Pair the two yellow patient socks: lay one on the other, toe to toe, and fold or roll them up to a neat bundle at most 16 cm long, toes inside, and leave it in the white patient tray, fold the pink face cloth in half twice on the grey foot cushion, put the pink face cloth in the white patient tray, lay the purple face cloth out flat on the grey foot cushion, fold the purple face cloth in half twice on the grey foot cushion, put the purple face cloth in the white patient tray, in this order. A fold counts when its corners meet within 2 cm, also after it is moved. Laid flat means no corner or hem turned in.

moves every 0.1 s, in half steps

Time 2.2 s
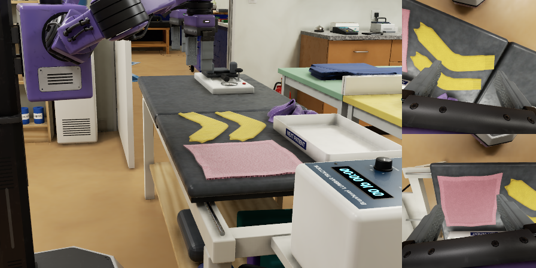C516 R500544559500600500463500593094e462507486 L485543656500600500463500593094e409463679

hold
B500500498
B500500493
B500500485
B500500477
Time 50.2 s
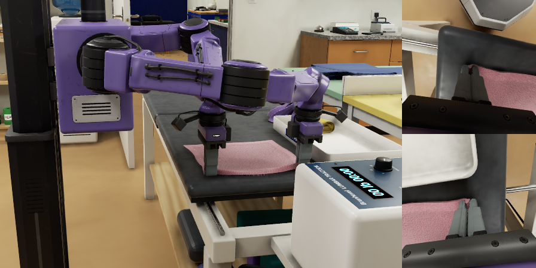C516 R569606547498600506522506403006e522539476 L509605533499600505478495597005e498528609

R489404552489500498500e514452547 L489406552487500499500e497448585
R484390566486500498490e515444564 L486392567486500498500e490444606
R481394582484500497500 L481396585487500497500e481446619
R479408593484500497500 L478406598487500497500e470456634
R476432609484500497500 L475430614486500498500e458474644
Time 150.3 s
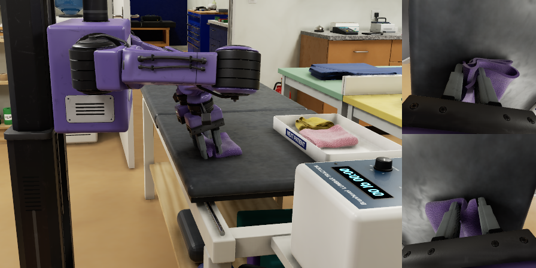C516 R510606567522597513407524471033e519533481 L504606592526596502592474528024e477555673

R516498503502500494500 L513500503501500496490
R516498503502500494490 L509500502501500498491
R511498502502500494490 L506500502501500498491
R507500501500500497490 L502500501500500500492
R504500501498500499490 L502502501500500500492
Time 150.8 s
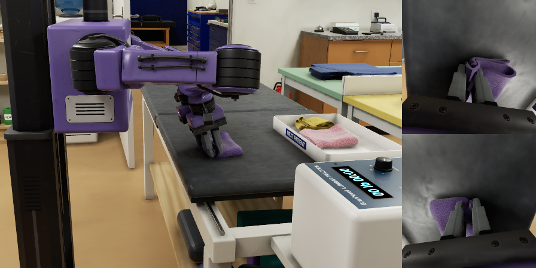C516 R513605568525596514408528471016e519533481 L505605592528596503592472528016e477554673

R503500500500500500492 L502502501500500500492
R503500500500500500492
R503500500500500500492
hold
hold
R503496500 L502496501
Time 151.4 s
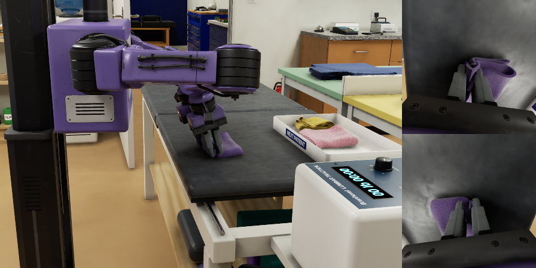C516 R513605568525596514409528471015e519533481 L505605592529596503592472528016e477554673

R511470502e498486496 L512470505
R524438506e497470497 L525440508
R539408507e495452488 L539408510
R546390508501502498500e492444491 L549390508
R554380505502502491500e489440488 L557380505502500494500
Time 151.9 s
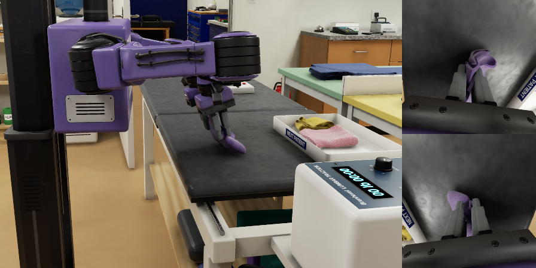C516 R519590569526596514408529472015e518527480 L512590594528596503592472528015e479547674

R562378502505504486500e486440485 L565380502505502486500
R579392498504504480500e487454481 L582394498506504481500
R597412492506504478500e489472479 L600412495506504478500e534472474
R617440488506504478500e493496478 L620442491507504477500e538496466
R629466486506504478500e496514478 L634468487506504476500e537514458
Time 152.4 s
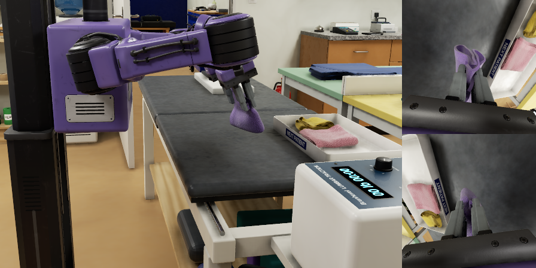C516 R538571568538591516412541475015e516518476 L531572593540592505588460525015e485538669

R636484484506504476500e500526482 L641486485506504476500e538526456
R638494483506504476500e502532486 L642496484506504476500e538534451
R638498483506504476500e504534490 L641500485507504474500e536536450
R638500483506504476500e504534495 L641502485507504474500e534530450
R639500484506504476500e504532501 L644502485507504474500e533528444
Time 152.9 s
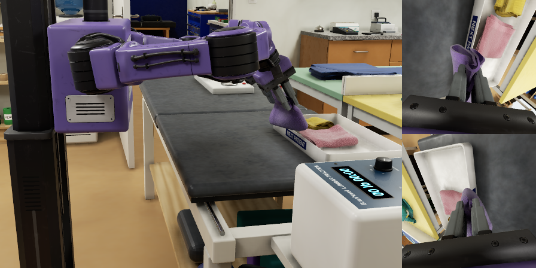C516 R566570565552583518419555479014e516524474 L560571589553584508582446521015e494543659

R638500483506504476500e506530505 L644502485507504474500e532526443
R638500483506504476500e506528511 L642502484505504473500e532520440
R638500483506502476500e507528517 L641502485505504473500e530514439
R638500483507502474500e507526522 L641502485505504473500e530504436
R636504484507504474500e509526529 L641504485507504474500e528500432
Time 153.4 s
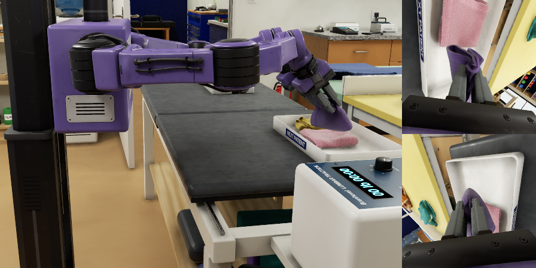C516 R592570562563575520427566483014e518530477 L586571586565575509574435518015e500546646

R634516484508504475500e509530535 L636516484507506474500e527502427
R627534486507504477500e508536542 L629534486506506476500e524506425
R606564489505502483500e507544543 L608564489506504481500e515514428
R576588492e506548542 L577588491e510522437
R528592493499500504500e502540525 L529590491500502503500e502526462
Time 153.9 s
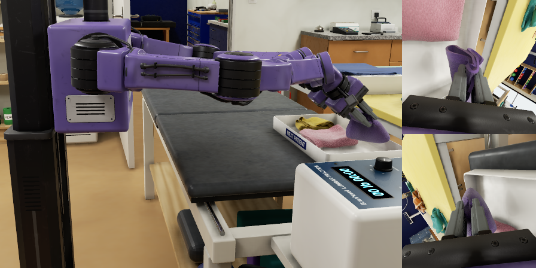C516 R617580559573565521436576487014e520537485 L612581583574566510565425513015e505547631

R484580491495500517500e499526507 L485578490495502517500
R458564490493500532500e500514506 L457564491493500532500
R447554488491500540500e499508504 L447554491493500539500
R445550489492500546500 L444552488492500546500
R444552488490500547500 L444550488490500547500
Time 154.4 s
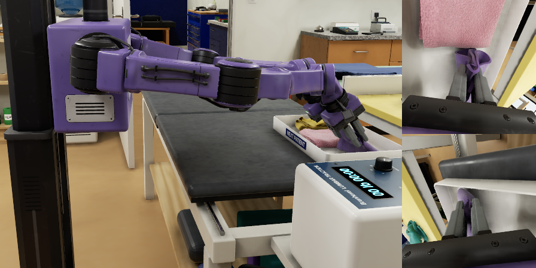C516 R609593556556581517420558484014e520540487 L603594581557582506580443517014e505551628

R443548489489500549500 L443546489490500547500
R443544489490500547500 L443544489490500547500
R445542489491500543500 L445542489491500543500
R453540490492498536500 L454540492492500536500e500510476
R468530493494500524500 L468530493496500523500
